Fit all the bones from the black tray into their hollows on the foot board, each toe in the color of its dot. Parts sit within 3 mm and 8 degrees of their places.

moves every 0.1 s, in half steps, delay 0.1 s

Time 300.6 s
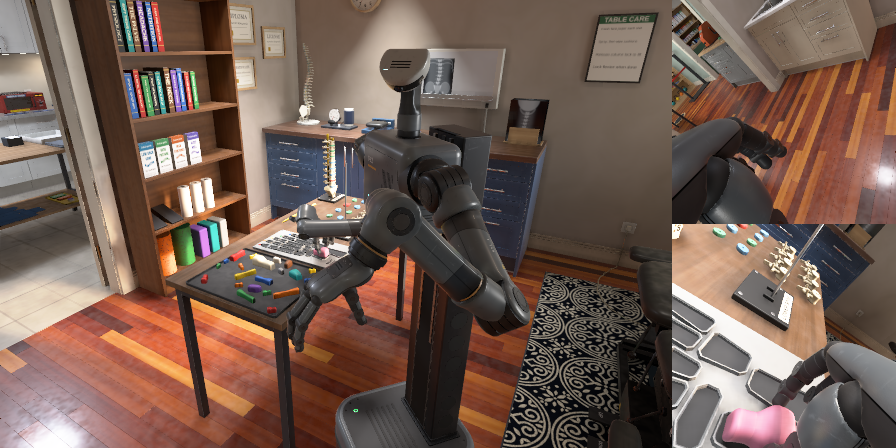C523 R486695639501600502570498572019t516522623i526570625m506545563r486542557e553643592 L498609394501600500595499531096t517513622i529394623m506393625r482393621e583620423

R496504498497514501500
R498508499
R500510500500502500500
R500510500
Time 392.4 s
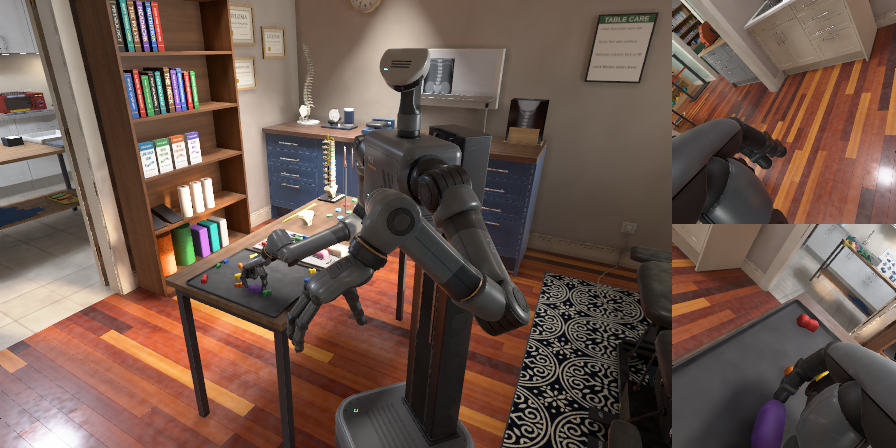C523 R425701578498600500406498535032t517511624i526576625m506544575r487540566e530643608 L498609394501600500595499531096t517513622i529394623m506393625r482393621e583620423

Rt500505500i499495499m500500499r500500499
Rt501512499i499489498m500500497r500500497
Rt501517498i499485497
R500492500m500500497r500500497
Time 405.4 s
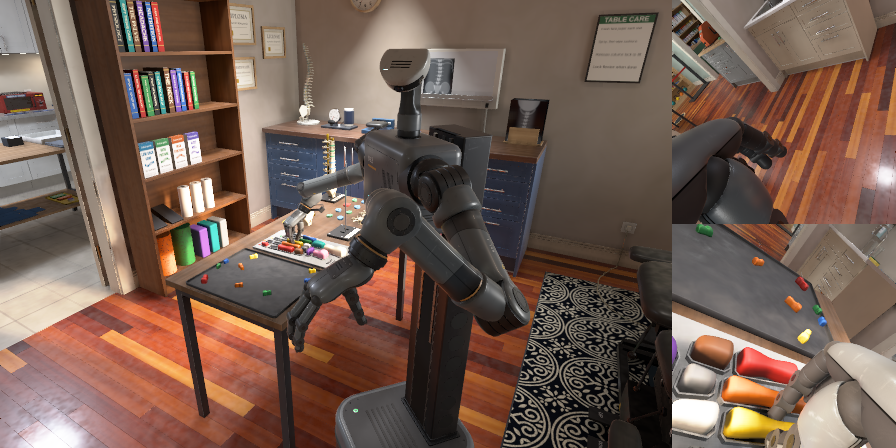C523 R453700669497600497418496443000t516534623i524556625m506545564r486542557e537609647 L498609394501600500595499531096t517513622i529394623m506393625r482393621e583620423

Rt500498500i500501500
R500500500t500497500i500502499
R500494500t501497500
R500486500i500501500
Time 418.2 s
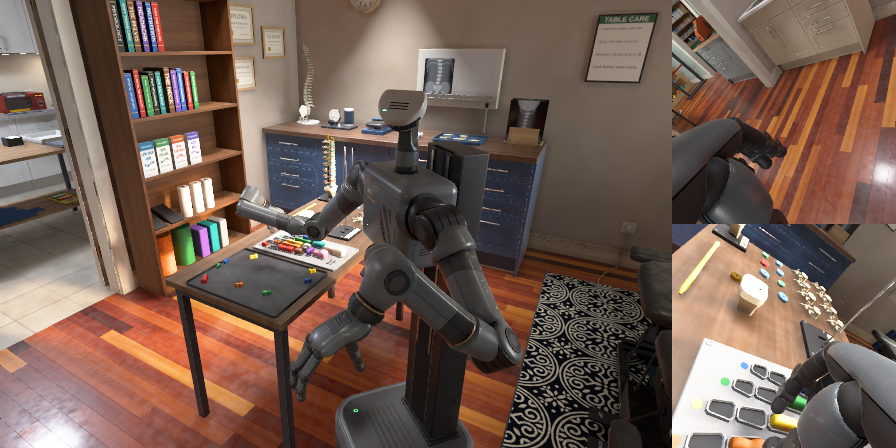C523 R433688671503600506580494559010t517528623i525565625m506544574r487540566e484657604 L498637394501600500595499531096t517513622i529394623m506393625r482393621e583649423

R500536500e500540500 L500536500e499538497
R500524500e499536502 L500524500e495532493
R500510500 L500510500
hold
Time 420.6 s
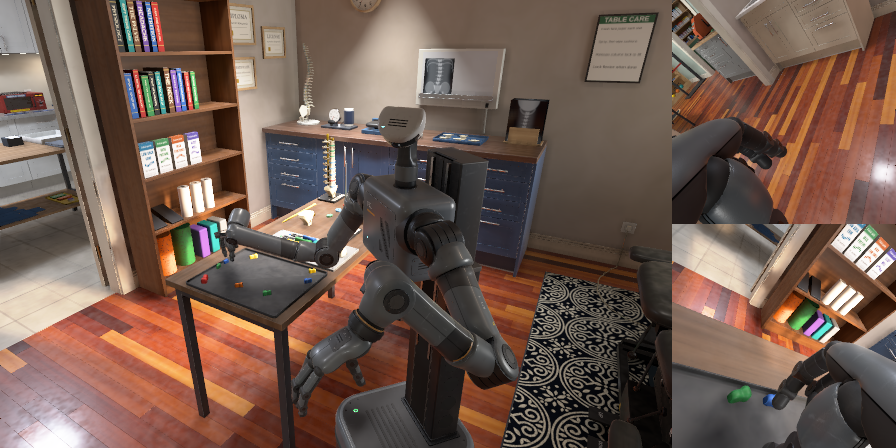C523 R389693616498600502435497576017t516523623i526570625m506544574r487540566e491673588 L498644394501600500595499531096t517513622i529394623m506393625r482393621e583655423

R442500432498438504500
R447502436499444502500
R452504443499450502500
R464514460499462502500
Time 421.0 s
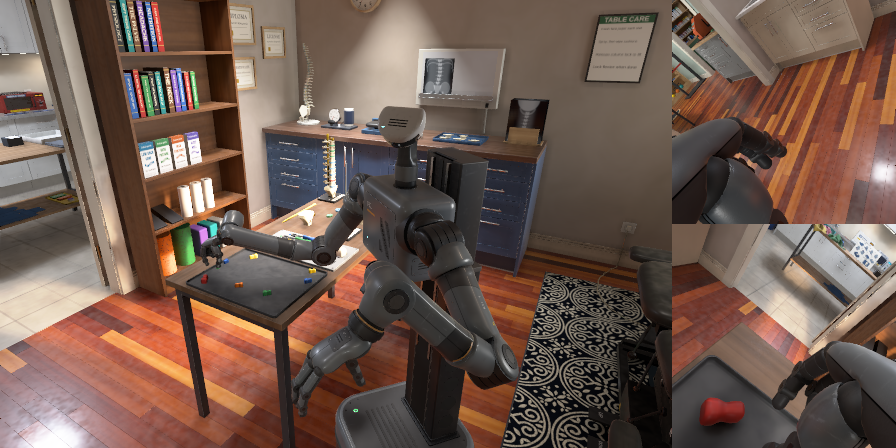C523 R377693601496600501408496540017t516523623i526570625m506544574r487540566e486670589 L498644394501600500595499531096t517513622i529394623m506393625r482393621e583655423

R477518473499476502500
R490514488499488502500
hold
R499500502
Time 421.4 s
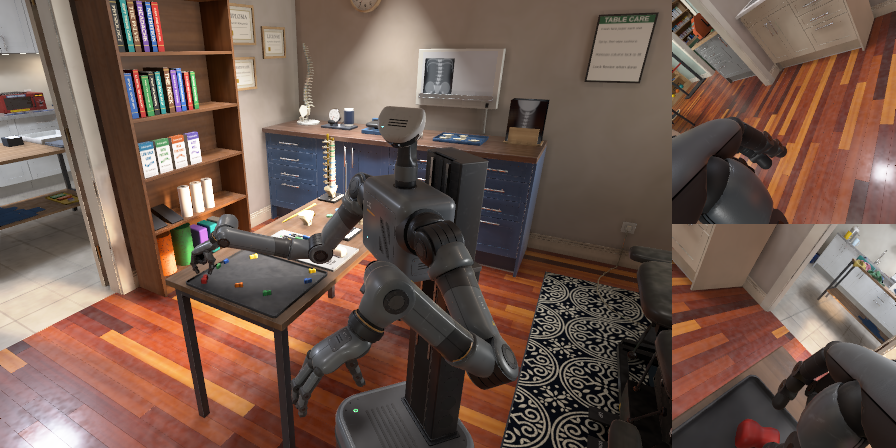C523 R373696596495600500403495524017t516523623i526570625m506544574r487540566e485670589 L498644394501600500595499531096t517513622i529394623m506393625r482393621e583655423

hold
R499502502t500502500i500498500
R501514503t500505500i499496500
R500526504
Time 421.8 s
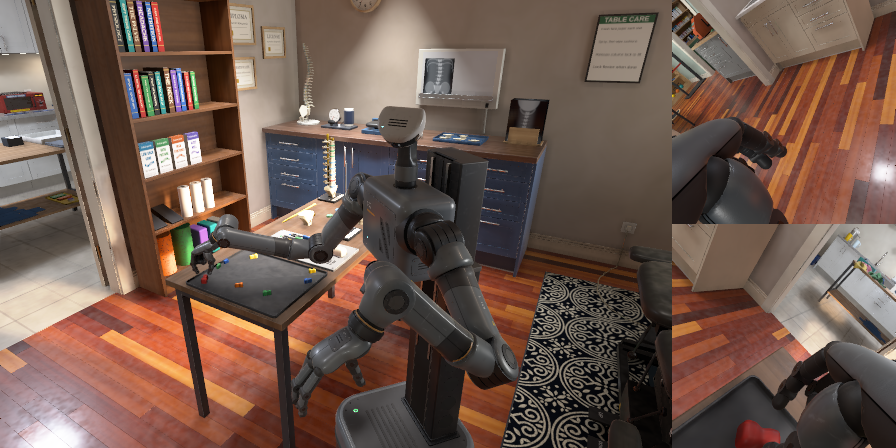C523 R372697596495600500403495525015t517525623i525568625m506544574r487540566e485670589 L498644394501600500595499531096t517513622i529394623m506393625r482393621e583655423

R500528504498500499500t500504500i499496500
R501524503t500503500i499496500
R500514500t500503500i499496500
Rt500503500i499495500
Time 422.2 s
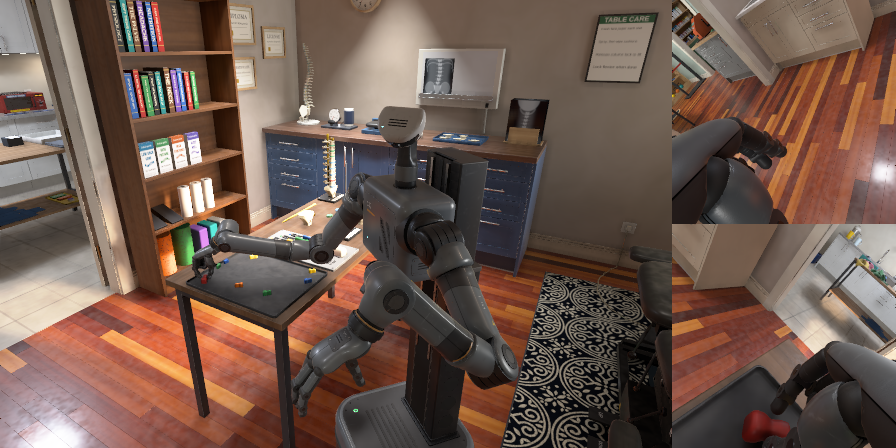C523 R372702597495600499403496525007t517530623i525563625m506544574r487540566e486670589 L498644394501600500595499531096t517513622i529394623m506393625r482393621e583655423

Rt500503500i499495500
Rt500503500i499495500
Rt501500500i500499500
Rt501504499i500496498m500500499
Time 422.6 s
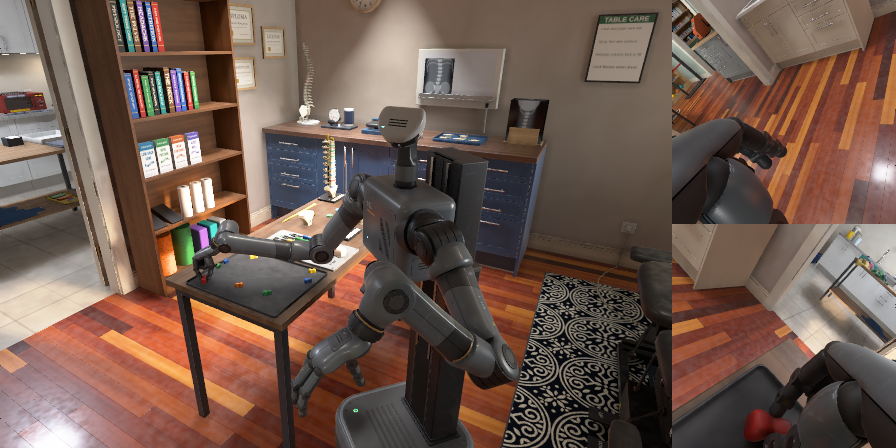C523 R372702597495600499403496525004t516531624i525560625m506544574r487540566e486670589 L498644394501600500595499531096t517513622i529394623m506393625r482393621e583655423

Rt501508498i499492497m500500497r500500497
Rt501510497i499491496
R502492501m500500497r500500497
R503482504t501510497i499491497m500500497r500500497
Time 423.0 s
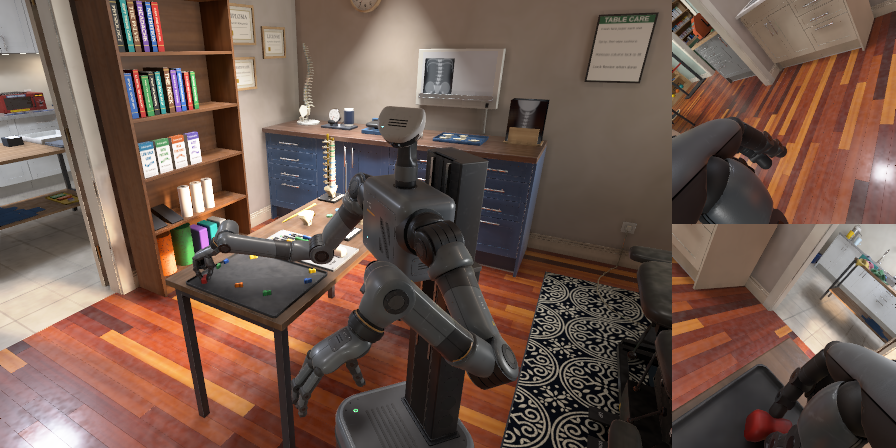C523 R372701597495600499403496525002t516532623i525558624m506544571r487540563e486670589 L498644394501600500595499531096t517513622i529394623m506393625r482393621e583655423

R510474512500494500500m500500497r500500497
R518468522500490500500t502509498m500500497r500500497
R533472541500482500500
R548478557500474500500m500500497r500501497
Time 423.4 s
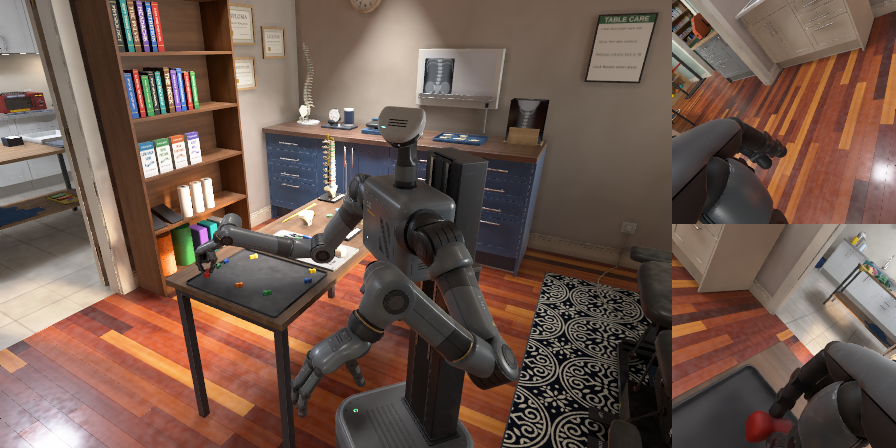C523 R377695601495600499402495517002t516533623i525558625m506544568r487540560e489671594 L498644394501600500595499531096t517513622i529394623m506393625r482393621e583655423

R561488572500468500500
R568496580500466500500
R571500586499464497500m500501498r500501499
R570498585499462497500
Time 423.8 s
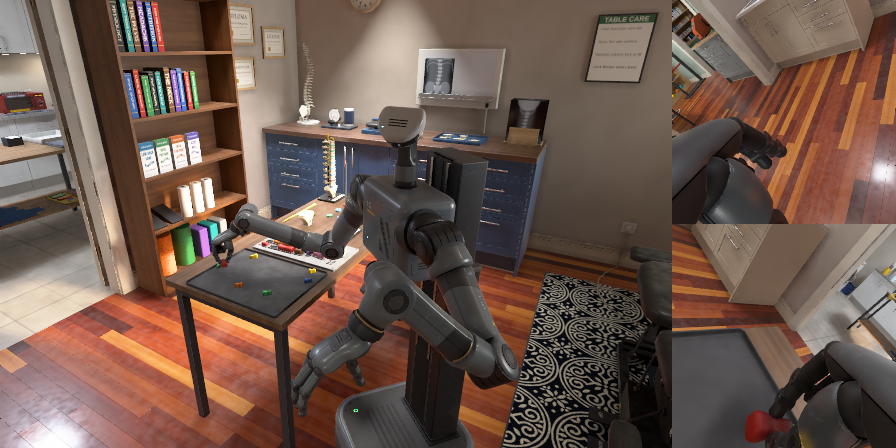C523 R391694618496600498400496492002t516533623i525558625m506544565r487541558e499673607 L498644394501600500595499531096t517513622i529394623m506393625r482393621e583655423

R570498585498462499500
R570500585500462500500m500500499r500501499
R571500586500462500500
R572500584498464499500
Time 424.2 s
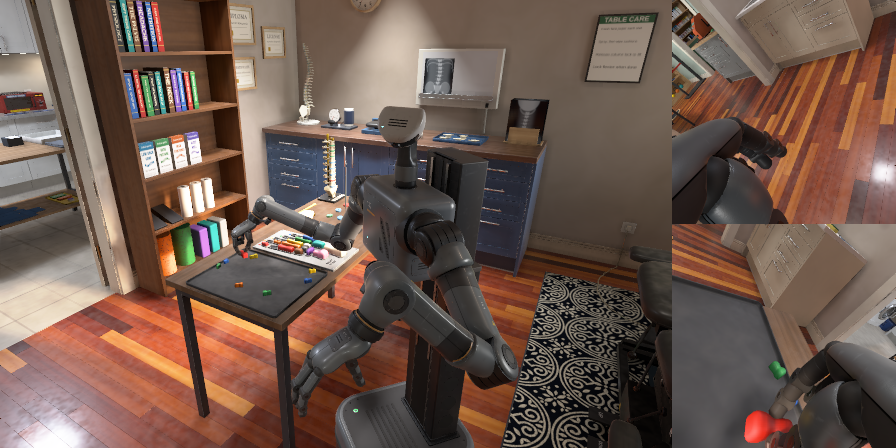C523 R406694637496600497407496464003t516533623i525558625m506545564r486542557e509670620 L498644394501600500595499531096t517513622i529394623m506393625r482393621e583655423

R571500586498464499500
R570500585498462499500
R566500579500464500500
R558502568500468500500
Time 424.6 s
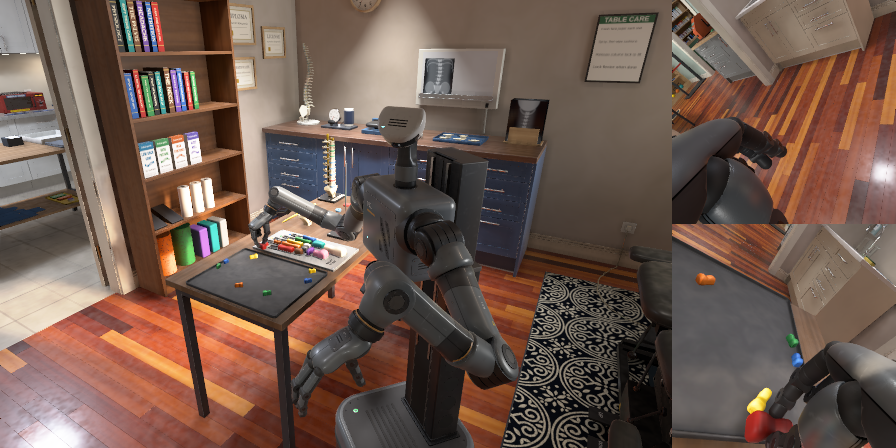C523 R421694655497600496420495440002t516533623i525558625m506545563r486543556e514663630 L498644394501600500595499531096t517513622i529394623m506393625r482393621e583655423

R545510553501476498500
R530516535501484498500
R514512516
hold
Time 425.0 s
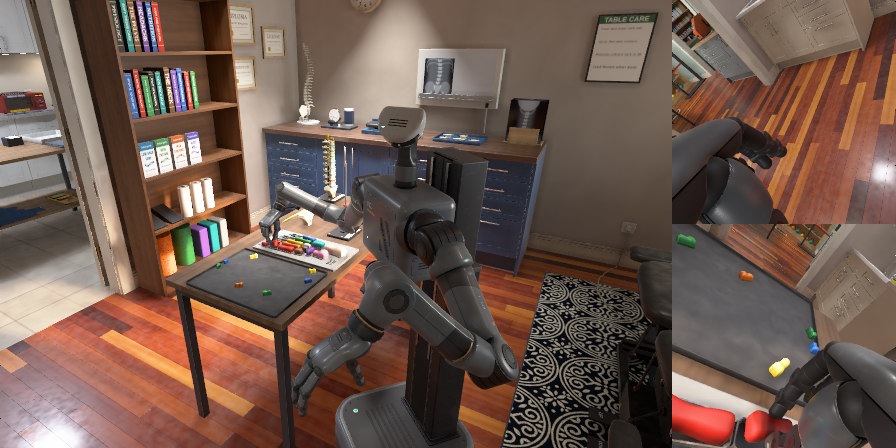C523 R428696663498600495429495430002t516533623i525558625m506545563r486543556e514660634 L498644394501600500595499531096t517513622i529394623m506393625r482393621e583655423

R500500500t503509497
hold
R500502500
R498508499501506498500
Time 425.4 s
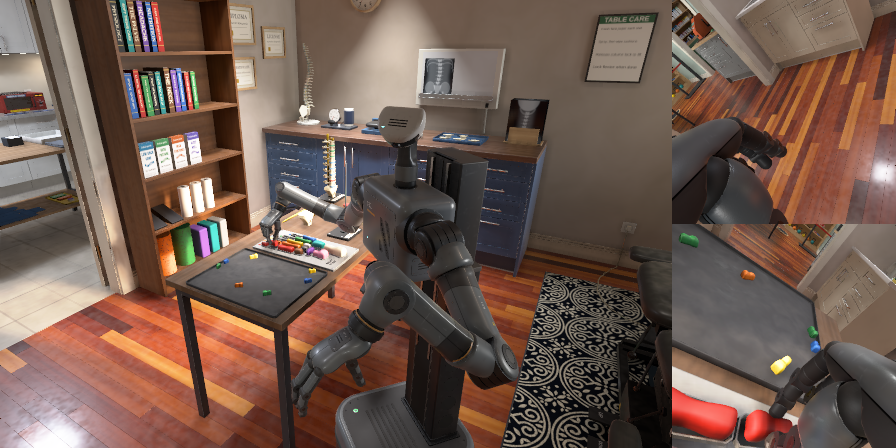C523 R428696663498600496429496430003t516533623i525558625m506545563r486543556e514660634 L498644394501600500595499531096t517513622i529394623m506393625r482393621e583655423

R498514499501512498500
R500516500503510499500
R502514501
R501510498
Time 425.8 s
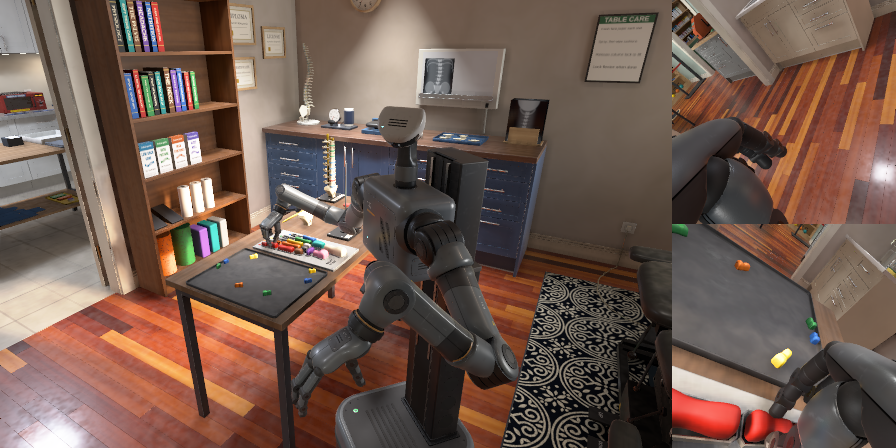C523 R428699663499600497424497435003t516532623i525558625m506545563r486543556e516661632 L498644394501600500595499531096t517513622i529394623m506393625r482393621e583655423

hold
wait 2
Rt501505499i499495499
Rt500499500i500499500
Ri500501500
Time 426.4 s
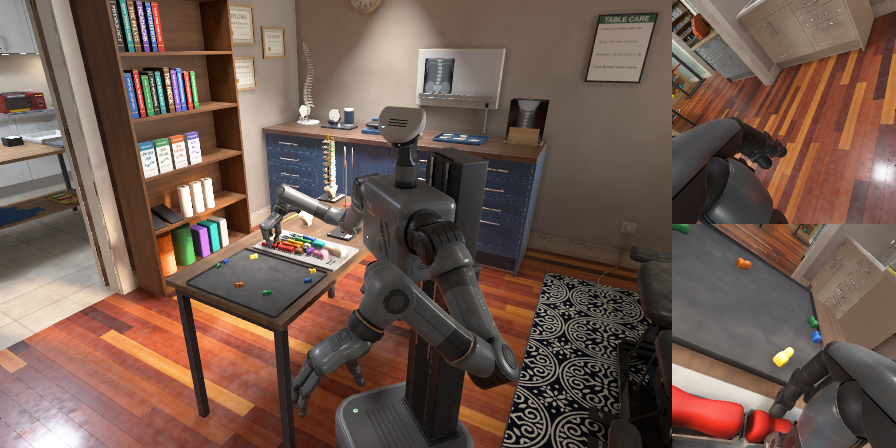C523 R428700663499600497424497435004t516531623i525558625m506545563r486543556e516661632 L498644394501600500595499531096t517513622i529394623m506393625r482393621e583655423

Rt500499500i500502500
Rt500499500i500503500
Rt500498500i500503500
R500492500t501494500i501507500m500499504r500499504
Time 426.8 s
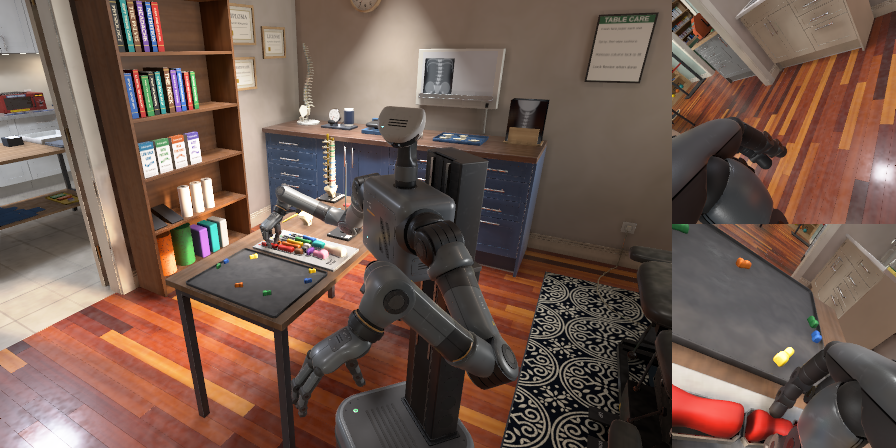C523 R428700663499600497424497435007t516530623i525561625m506545563r486543556e516661632 L498644394501600500595499531096t517513622i529394623m506393625r482393621e583655423

R500486500t501495500m500499507r500498506
R500480500m500499508r500497507
R500480500t500499500m500500506r500499505
R500486500m500500504r500500504
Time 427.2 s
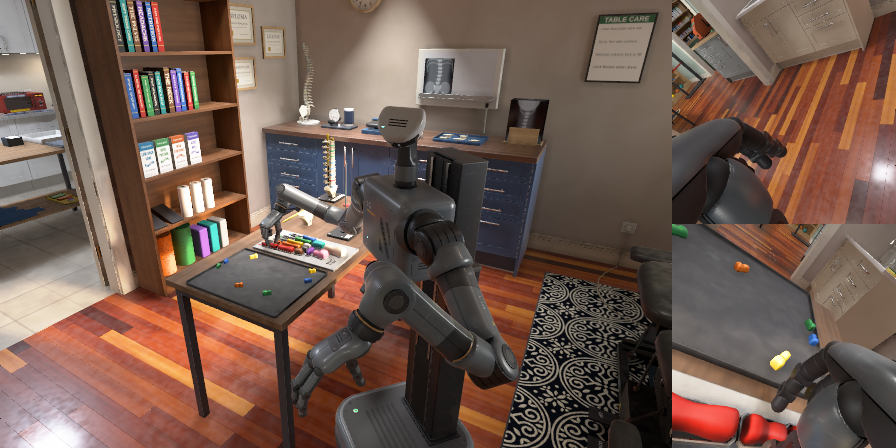C523 R428696663499600497424497435014t517525623i525567625m506543572r487540564e516661633 L498644394501600500595499531096t517513622i529394623m506393625r482393621e583655423

Rm500501503
Rr500500502
Rm500500501
R498498499t500498500i500502500
R494490495
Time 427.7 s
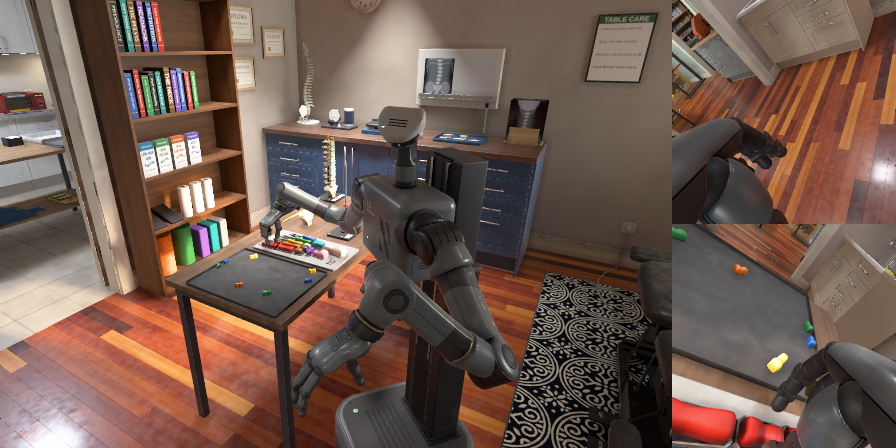C523 R428696663499600497424497435015t517525623i525568625m506544575r487540566e516661633 L498644394501600500595499531096t517513622i529394623m506393625r482393621e583655423

R483482489500498500500
R463484475500496500500
R443490461500494500500
R420496445500492500500
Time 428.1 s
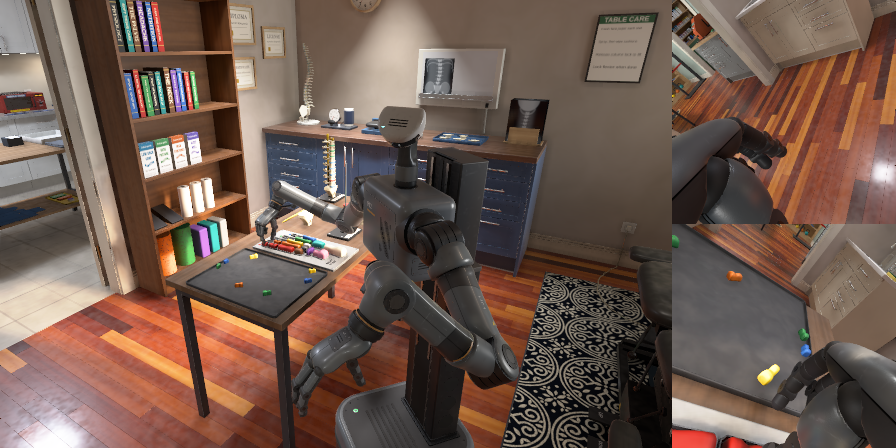C523 R421693658499600497426497432017t517523623i526569625m506544575r487540567e510659633 L498644394501600500595499531096t517513622i529394623m506393625r482393621e583655423

R401500434499490502500
R393500428499490502500
R394500426499490502500
R402500432499490502500
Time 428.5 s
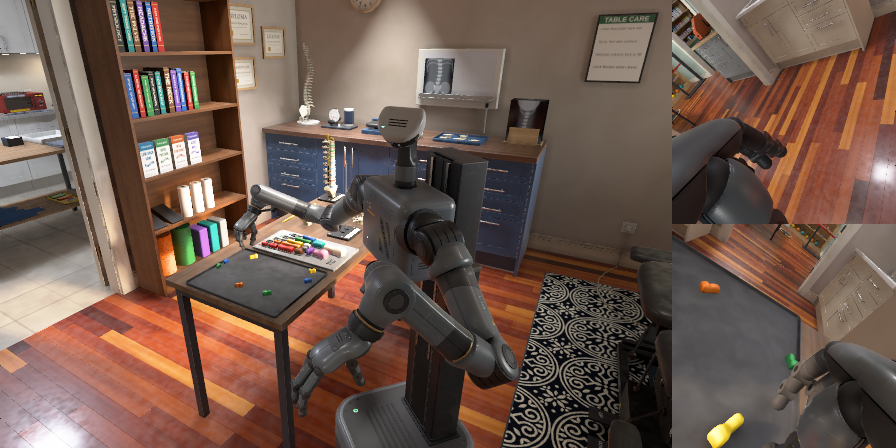C523 R398693642499600496432496427017t517523623i526569625m506544575r487540567e492654628 L498644394501600500595499531096t517513622i529394623m506393625r482393621e583655423

R414506440501492503500
R435514455501494503500
R459520471499496502500
R480516486500498500500
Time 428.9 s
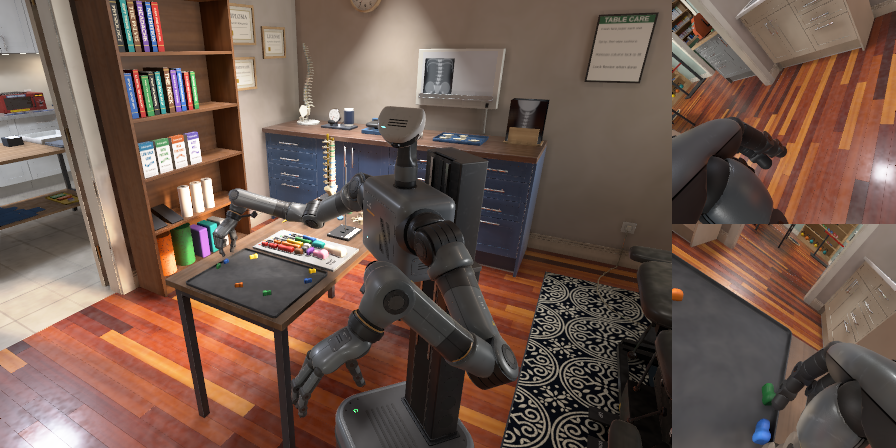C523 R384696632499600496436496424017t517523623i526569625m506544575r487540567e478648621 L498644394501600500595499531096t517513622i529394623m506393625r482393621e583655423

hold
hold
hold
R500514500
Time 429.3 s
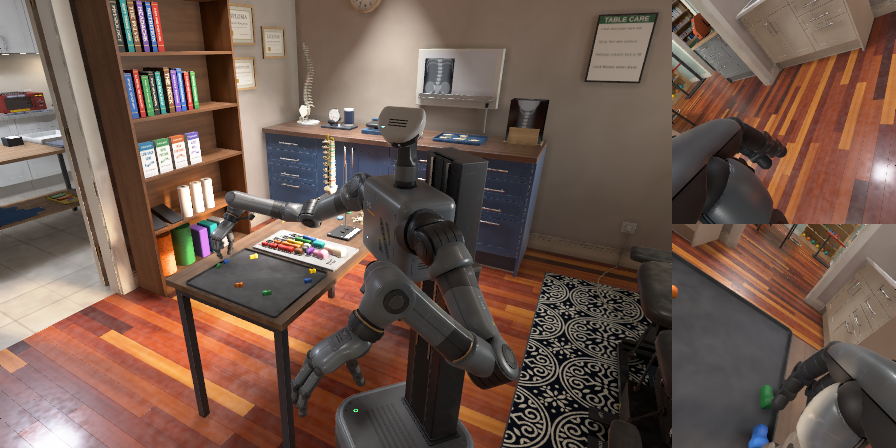C523 R383696632499600496436496424017t517523623i526569625m506544575r487540567e477647620 L498644394501600500595499531096t517513622i529394623m506393625r482393621e583655423

R500528500
R500530500
R502522501
hold
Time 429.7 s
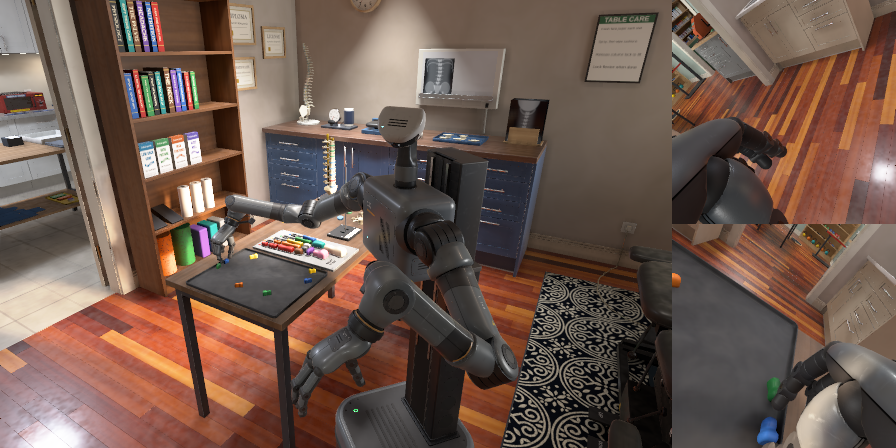C523 R383702632499600496436496424017t517523623i526569625m506544575r487540567e477647619 L498644394501600500595499531096t517513622i529394623m506393625r482393621e583655423

R501502498
hold
hold
Rt500502500i500497500
R499502502t500505500i499495500
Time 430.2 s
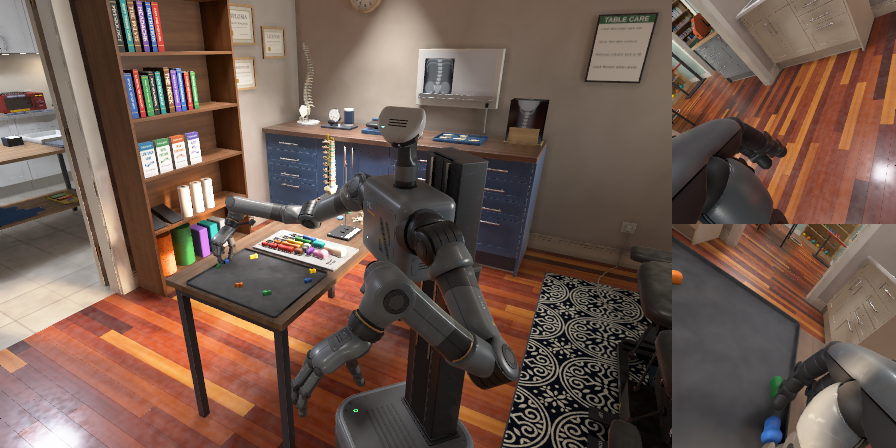C523 R383702632499600496436496424017t517523623i526569625m506544575r487540567e477648619 L498644394501600500595499531096t517513622i529394623m506393625r482393621e583655423

R499502502501498503500
Rt500504500i499495500
R501498498500500500500t500503500i499495500
Rt500503500i499495500
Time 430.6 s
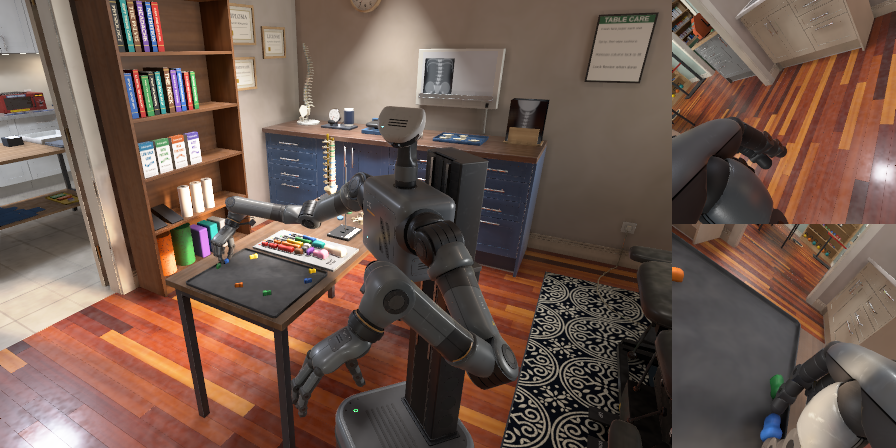C523 R383702632498600496436496423009t517528623i525564625m506544575r487540567e477648619 L498644394501600500595499531096t517513622i529394623m506393625r482393621e583655423

R500500500t500501500i500498499
Rt501505499i500495498m500500498r500500499
R500492500t501509498i499491497m500500497r500500497
R502480501i499491497m500500497
